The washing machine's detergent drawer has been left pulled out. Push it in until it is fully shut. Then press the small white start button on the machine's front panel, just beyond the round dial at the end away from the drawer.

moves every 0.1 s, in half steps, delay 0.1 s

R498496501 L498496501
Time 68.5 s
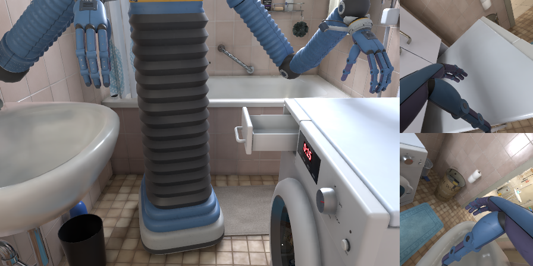C524 R448533408500600500521500402116t515473639i523611642m506611642r489611637e348539483 L619556470500600500479500598116t515527639i523389642m506389642r489389637e604567596

Rt508505502i500504499m500501500
R496498502t539529504i501518493m500510500r500505499
Rt567567490i502529487m499533495r498520496
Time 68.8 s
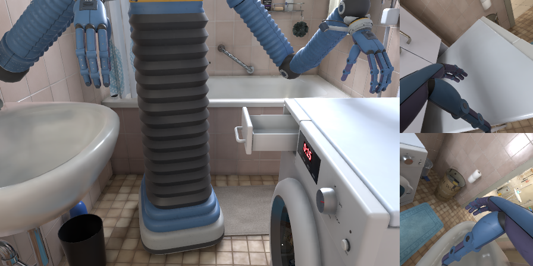C524 R448532408500600500521500402116t517474639i523611642m506611642r489611637e348539483 L619556469500600500479500598116t515527639i523389642m506389642r489389637e604567596

Rt563601465i503540475m499542490r495534488
Rt518612446i502525483m498546478r493540480
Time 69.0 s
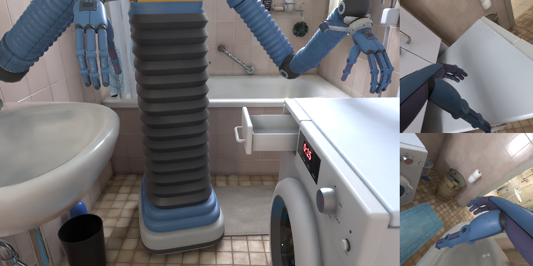C524 R448533408500600500521500402111t555500642i524628636m506624642r489619637e348539483 L619556469500600500479500598116t515527639i523389642m506389642r489389637e604567596

Rt483582455i501513489m499527483r495526484
Ri501509491m499512489r497513489
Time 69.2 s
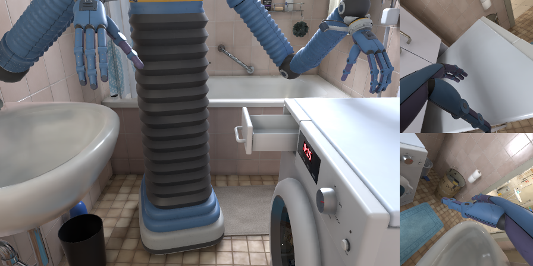C524 R448533408500600500521500402064t593575609i526652620m505656632r485646626e348539483 L619556470500600500479500598116t515527639i523389642m506389642r489389637e604567596

Rt486511495i501505495m500499500r499506494
Rt492498507i502493507m500460523r500488510
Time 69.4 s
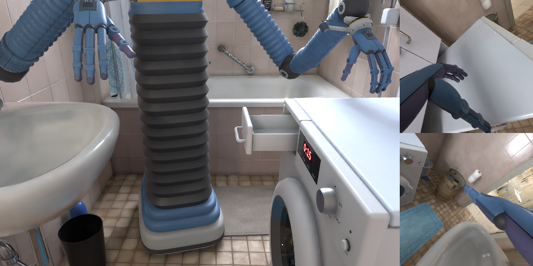C524 R448533408500600500521500402032t571614586i526655617m504669622r482658617e348539483 L619556470500600500479500598116t515527639i523389642m506389642r489389637e604567596

Rt489488515i503480517m500391514r504431527
Rt480481518i502466525m501369459r508377495
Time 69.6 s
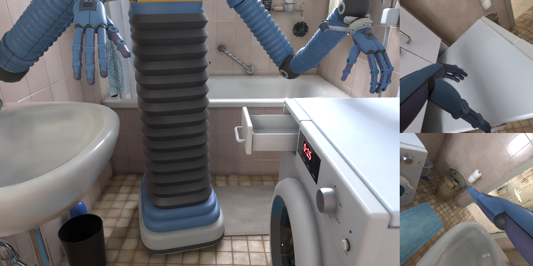C524 R448533408500600500521500402028t567615588i527657615m504659629r482658617e348539483 L619556470500600500479500598116t515527639i523389642m506389642r489389637e604567596

Rt474480513i502474517m501409424r508389439
R498496501t481486508m501470435r504441421
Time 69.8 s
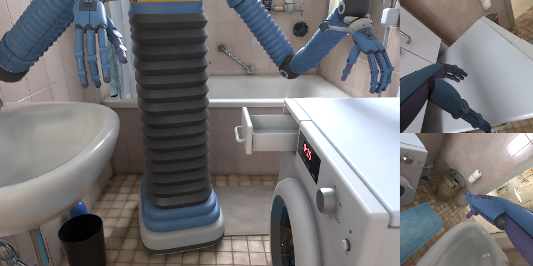C524 R448533408500600500521500402000t557606600i529639631m504560634r487587641e348539483 L619556470500600500479500598116t515527639i523389642m506389642r489389637e604567596

Rt488494501i500491504
Rt496496501m500501493
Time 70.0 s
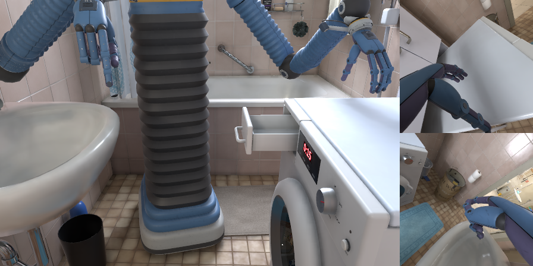C524 R448533408500600500521500402000t540594606i530624640m505530575r491527577e348539483 L619556470500600500479500598116t515527639i523389642m506389642r489389637e604567596

Rt497497501r500501496
R499498503t499498501
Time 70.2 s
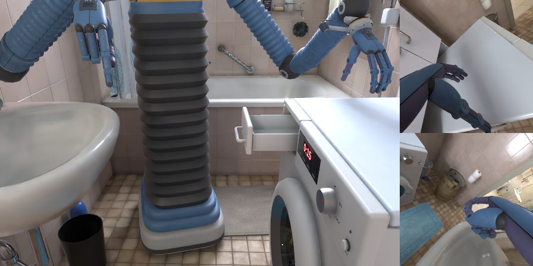C524 R448533408500600500521500402000t536592606i530620641m505530569r491528562e348539483 L619556470500600500479500598116t515527639i523389642m506389642r489389637e604567596

R507498505501502497500t499499500
R519500510502504495500e506500495
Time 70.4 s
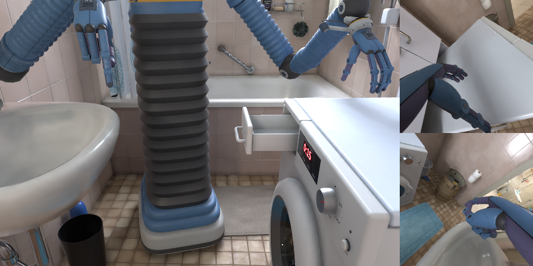C524 R448533408500600500521500402000t535590607i530619642m505531568r491529561e348539483 L619556470500600500479500598116t515527639i523389642m506389642r489389637e604567596

R533504515503504492500e507494492
R547506521503506489500e512494489
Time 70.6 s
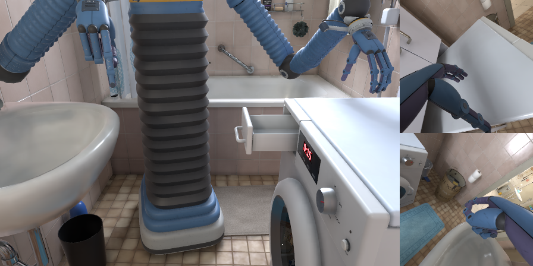C524 R450533409501600501519501402000t535590607i530619642m505531568r491529561e349539483 L619556470500600500479500598116t515527639i523389642m506389642r489389637e604567596

R560510527505510484500e518496486
R572514534507512483500e521496484
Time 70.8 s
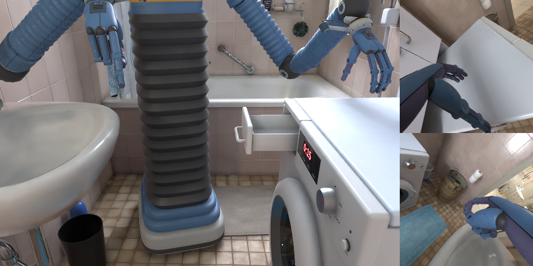C524 R455534411505600502517501402000t535590607i530619642m505531568r491529561e350538482 L619556470500600500479500598116t515527639i523389642m506389642r489389637e604567596

R580514541508512480500e526494480
R587514549511514478500e527490479
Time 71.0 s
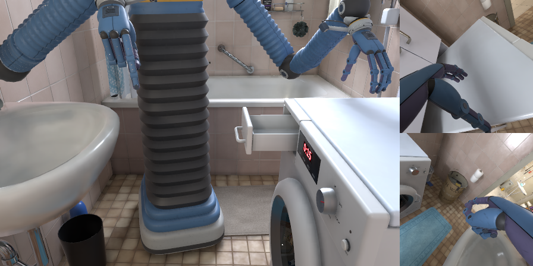C524 R463536414511599504513503401000t535590607i530619642m505531568r491529561e352537480 L619556470500600500479500598116t515527639i523389642m506389642r489389637e604567596

R591522556513518477500e529490478
R595520561515520476500e532486474
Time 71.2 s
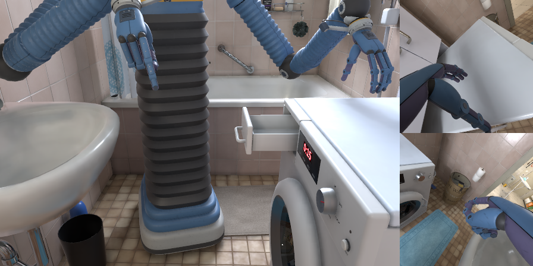C524 R473538420519598507508506401000t535590607i530619642m505531568r491529561e354536478 L619556470500600500479500598116t515527639i523389642m506389642r489389637e604567596

R593524566516520476500e532486474
R590528572519520476500e532484474
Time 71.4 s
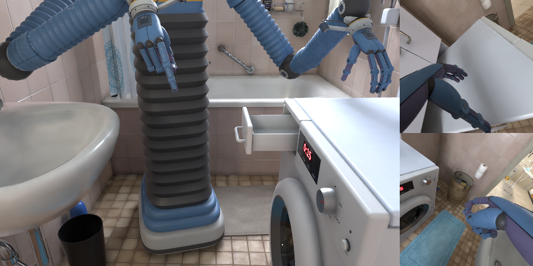C524 R484540426528596510502510401000t535590607i530619642m505531568r491529561e358535475 L619556470500600500479500598116t515527639i523389642m506389642r489389637e604567596

R587530576520522478500e534482475
R582532579521524480500e534480475
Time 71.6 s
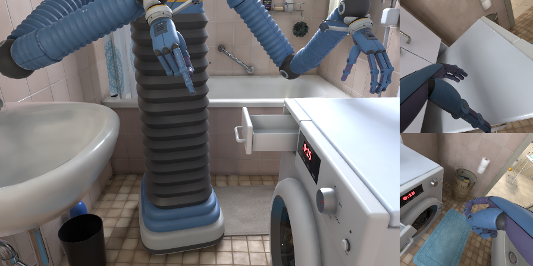C524 R494543434537592514495517402000t535590607i530619642m505531568r491529561e361533472 L619556470500600500479500598116t515527639i523389642m506389642r489389637e604567596

R571532580521526480500e534480475
R562536580522526482500e533480476
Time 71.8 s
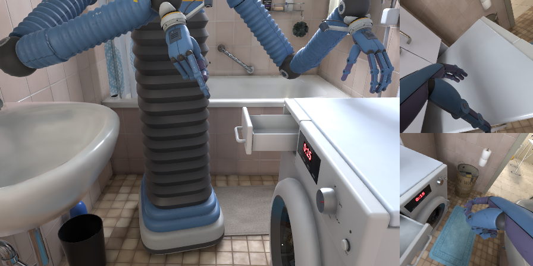C524 R504547442544588517488525404000t535590607i530619642m505531568r491529561e365531469 L619556470500600500479500598116t515527639i523389642m506389642r489389637e604567596

R554538578524526485500e533480476
R545536573523526488500e534478478
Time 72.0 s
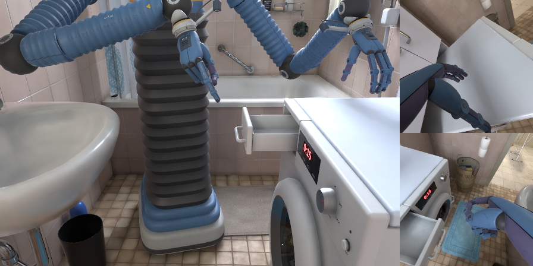C524 R511551451552583519481533408000t535590607i530619642m505531568r491529561e368529467 L619557470500600500479500598116t515527639i523389642m506389642r489389637e604567596

R537536571520524492500e530480480
R529534564519524492500e528480481
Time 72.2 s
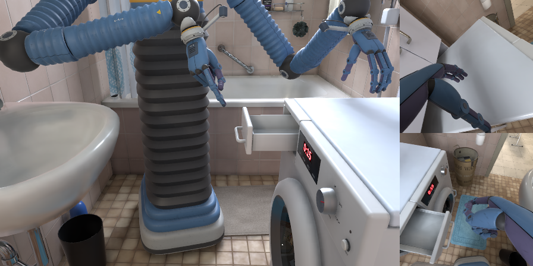C524 R517555459557579521474542413000t535590607i530619642m505531568r491529561e371526465 L619556470500600500479500598116t515527639i523389642m506389642r489389637e604567596

R520534560517522493500e525480482
R514532552516520496500e524482485
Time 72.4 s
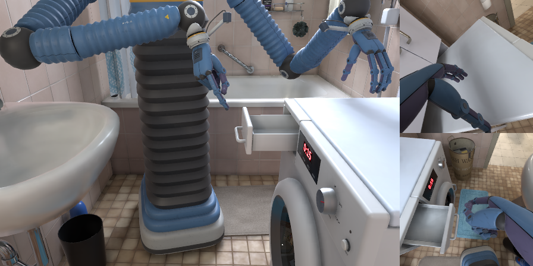C524 R521559466561576521468548419000t535590607i530619642m505531568r491529561e374524463 L619556470500600500479500598116t515527639i523389642m506389642r489389637e604567596

R509526543514518497500e520484487
R505522536512516498500e518486491
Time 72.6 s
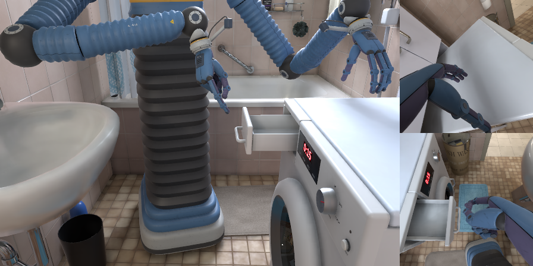C524 R523563471564574520462553424000t535590607i530619642m505531568r491529561e377522461 L619556470500600500479500598116t515527639i523389642m506389642r489389637e604567596

R500520530509512500500e514490493
R500512521506510499500e512492493
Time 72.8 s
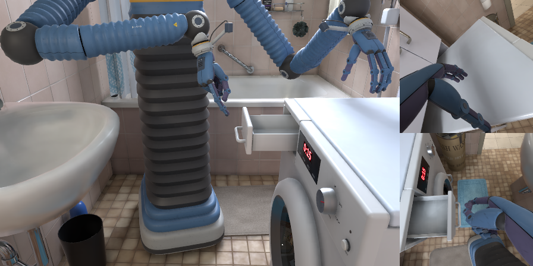C524 R524565475566572520458557429000t535590607i530619642m505531568r491529561e378521460 L619556470500600500479500598116t515527639i523389642m506389642r489389637e604567596

R499506512e509496495
R499500507
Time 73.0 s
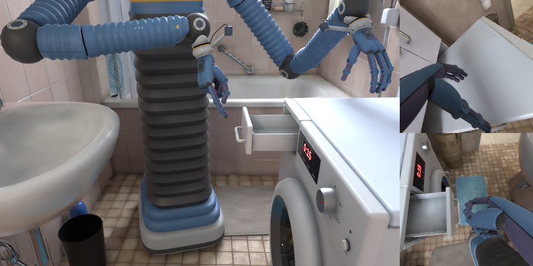C524 R524567477567572519456559432000t535590607i530619642m505531568r491529561e379520459 L619556470500600500479500598116t515527639i523389642m506389642r489389637e604567596

R497498504500500500500
hold
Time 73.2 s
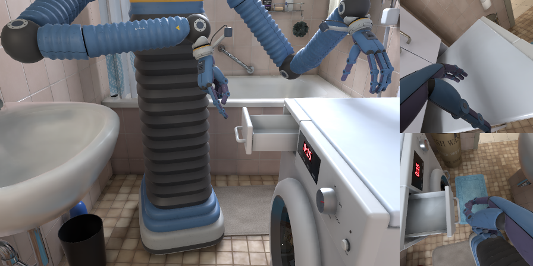C524 R524568478567572518455559433000t535590607i530619642m505531568r491529561e379520459 L619556470500600500479500598116t515527639i523389642m506389642r489389637e604567596

hold
R498496501
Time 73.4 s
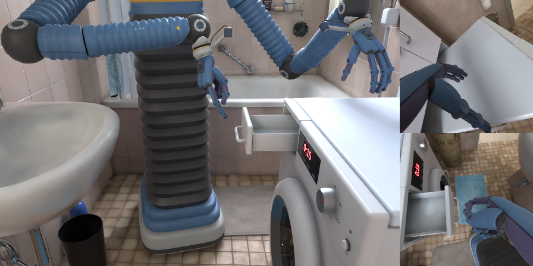C524 R524568478567572518455559433000t535590607i530619642m505531568r491529561e379520459 L619556470500600500479500598116t515527639i523389642m506389642r489389637e604567596

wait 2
R496494502
R496492502
hold
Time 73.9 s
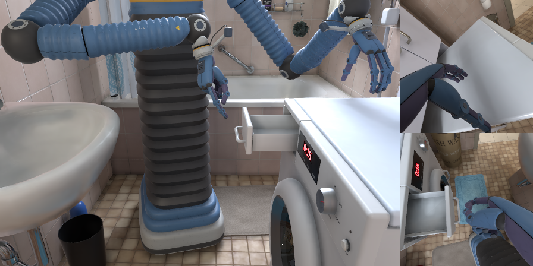C524 R524567478567572518455559433000t535590607i530619642m505531568r491529561e379520459 L619556470500600500479500598116t515527639i523389642m506389642r489389637e604567596

hold
R499500503
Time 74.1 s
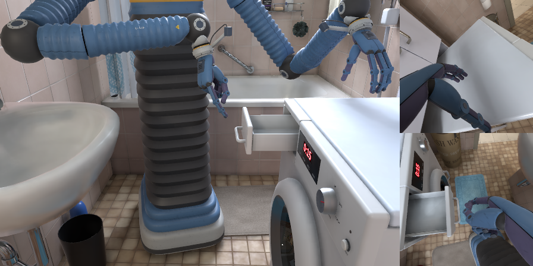C524 R524567478567572518455559433000t535590607i530619642m505531568r491529561e379520459 L619556470500600500479500598116t515527639i523389642m506389642r489389637e604567596

R507510496501498497500
R519520490503498492500
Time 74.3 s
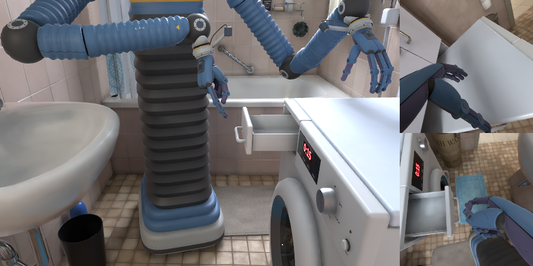C524 R524568478567571519455559433000t535590607i530619642m505531568r491529561e379520459 L619556470500600500479500598116t515527639i523389642m506389642r489389637e604567596

R537518485502496483500
R553512488503494476500e511526512
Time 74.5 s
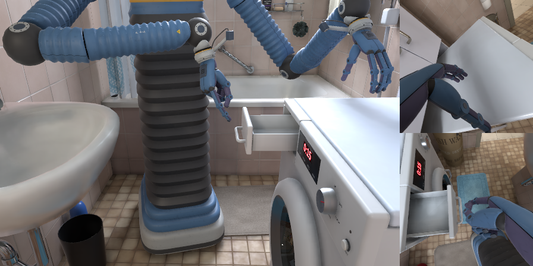C524 R527570476570569520458562433000t535590607i530619642m505531568r491529561e380522460 L619556470500600500479500598116t515527639i523389642m506389642r489389637e604567596

R560506489507492471500e511528512
R564500489507490467500e509534518
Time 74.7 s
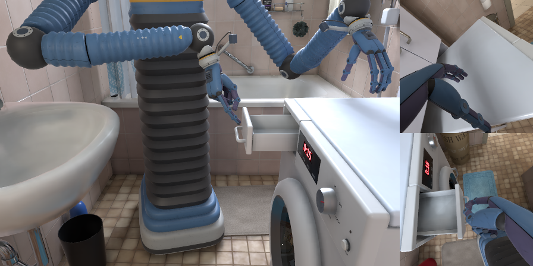C524 R534571475575562523466566433000t535590607i530619642m505531568r491529561e381524461 L619556470500600500479500598116t515527639i523389642m506389642r489389637e604567596

R565500491506490465500e508540520
R565498491506490463500e513538520
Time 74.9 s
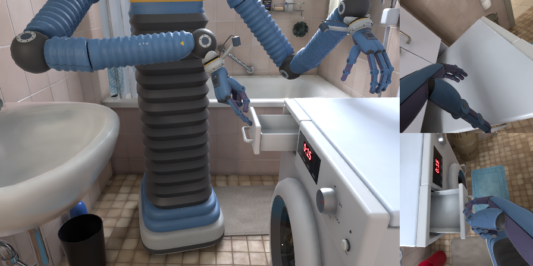C524 R541571474581552528477572434000t535590607i529619642m505531568r491529561e382528463 L619556470500600500479500598116t515527639i523389642m506389642r489389637e604567596

R565500491506490465500
R566500492507490469500i501499500
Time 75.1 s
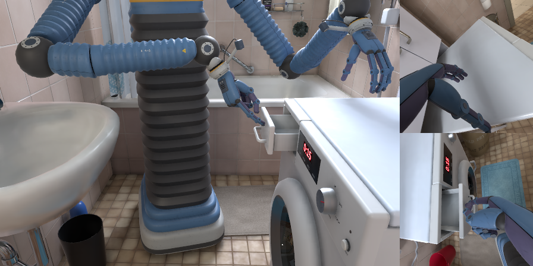C524 R548571474586540532488576436000t535590607i529619642m505531568r491529561e383531465 L619556470500600500479500598116t515527639i523389642m506389642r489389637e604567596

R560500493504494478500i502498501
R552500495502496483500e538518507
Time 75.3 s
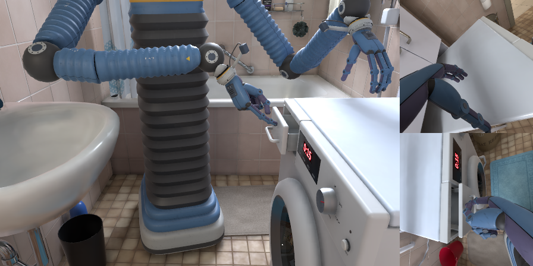C524 R555571473588531536498578437000t535590607i529619641m505531568r491529561e386535467 L619556470500600500479500598116t515527639i523389642m506389642r489389637e604567596

R542498498e537508501
R534496500e535504498
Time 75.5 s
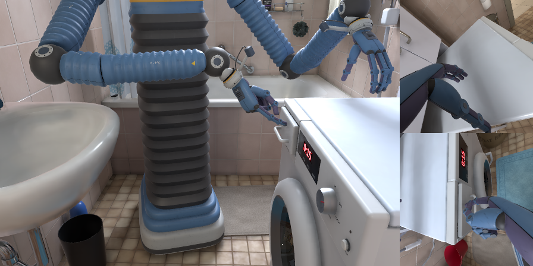C524 R561571472589527537503578438000t535590607i529619642m505531568r491529561e390537468 L619556470500600500479500598116t515527639i523389642m506389642r489389637e604567596

R526496502i502498500e531504499 L496496502
R524498503i504497500e527502499
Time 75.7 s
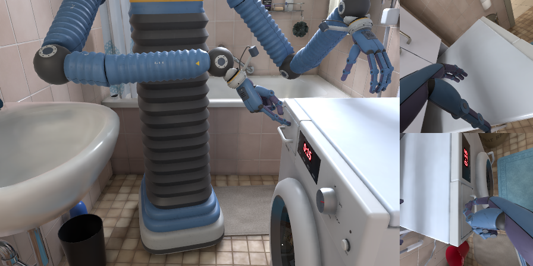C524 R563570472589527536501578438000t535590607i527619642m505531568r491529561e393537467 L619556470500600500479500598116t515527639i523389642m506389642r489389637e604567596

R521496505
Ri505496502
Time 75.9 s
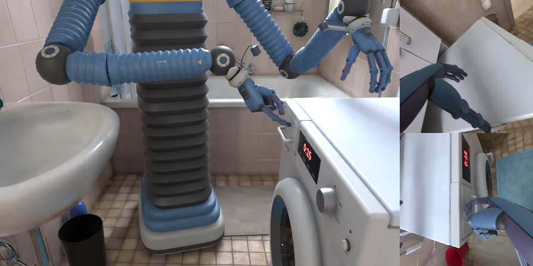C524 R564570472589528535499578438000t535590607i525621640m505531568r491529561e394537467 L618556470500600500479500598116t515527639i523389642m506389642r489389637e604567596

R514500504501492493500i506495502 L498498501
R514500504
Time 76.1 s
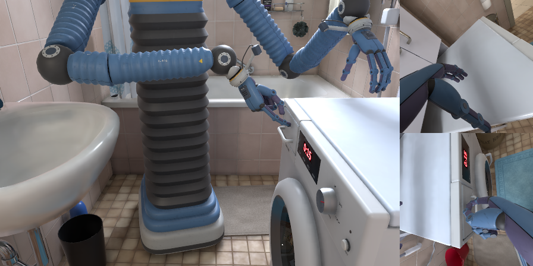C524 R564570471589529534498578437000t535590607i524620641m505531568r491529561e395537467 L619556470500600500479500598116t515527639i523389642m506389642r489389637e604567596

R514500506i507495502 L498496501
R511500508i508494503
R490500507502492490500i509494503
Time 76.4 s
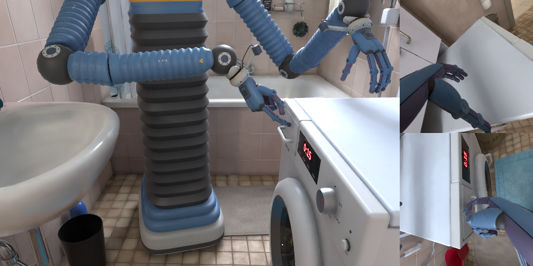C524 R564570471589530533498578437000t535590607i524620641m505531568r491529561e395537467 L619556470500600500479500598116t515527639i523389642m506389642r489389637e604567596

R467500506i510494503
R438496494503496492500i510494502e433496506
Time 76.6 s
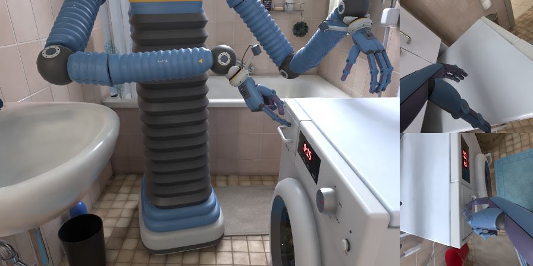C524 R564571472590529534498578438000t535590607i527619642m505531568r491529561e394538468 L619556470500600500479500598116t515527639i523389642m506389642r489389637e604567596

R420496477502502495500i502500500e420486503
R431498441502506495500i496503498e437480497 L495492503
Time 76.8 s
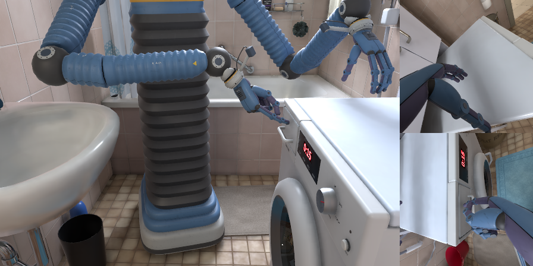C524 R559571471590527535501579438000t535590607i534614644m505531568r491529561e388538468 L619557470500600500479500598116t515527639i523389642m506389642r489389637e604567596

R456500412501508497500i494504498e466476491
R476504395502510499500e489476488 L498498501
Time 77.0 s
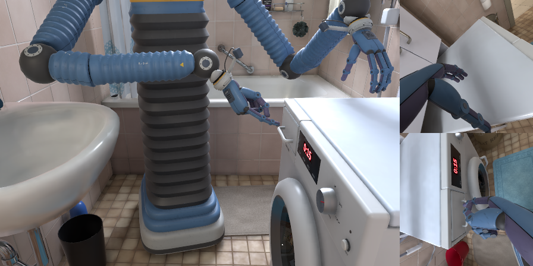C524 R551571466591525533500579438000t535590607i534615643m505531568r491529561e380536468 L619556470500600500479500598116t515527639i523389642m506389642r489389637e604567596

R491504392502510499500e506478486 L500498500
R495504392502512499500e515482485 L501498502
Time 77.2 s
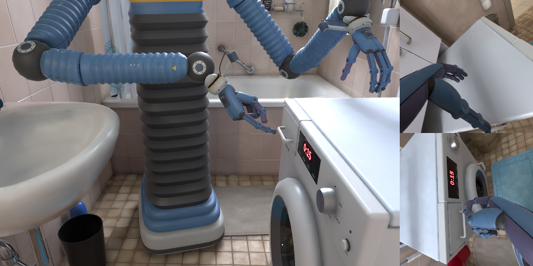C524 R548571454592525530499579439000t535590607i530617642m505531568r491529561e378533467 L618556470500600500479500598116t515527639i523389642m506389642r489389637e604567596

R498504393502514499500e519486485
R496506394502514499500e525488487
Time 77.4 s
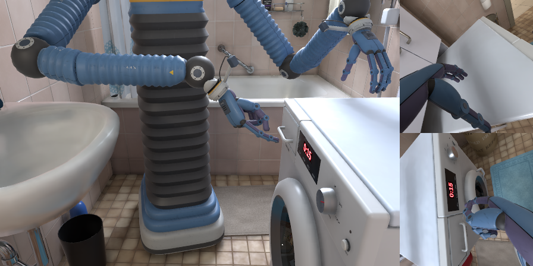C524 R548572442593524526496580440000t535590607i530618642m505531568r491529561e379531466 L619556470500600500479500598116t515527639i523389642m506389642r489389637e604567596

R497506391502514499500e529488487
R497508391502516499500e535490489
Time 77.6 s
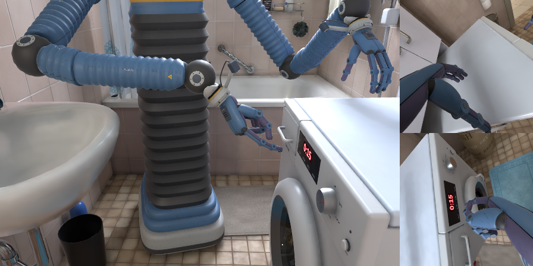C524 R549573431595523522494580441000t535590607i530618642m505531568r491529561e381530464 L619556470500600500479500598116t515527639i523389642m506389642r489389637e604567596

R499510394503516501500e539492488
R499510394503514501500e544492488
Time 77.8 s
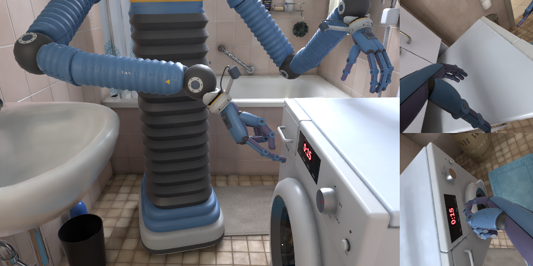C524 R548574418596523517491581442000t535590607i530618642m505531568r491529561e384528463 L619556470500600500479500598116t515527639i523389642m506389642r489389637e604567596

R498510393502514499500e548492488 L498496501
R498512393502514499500e552492491
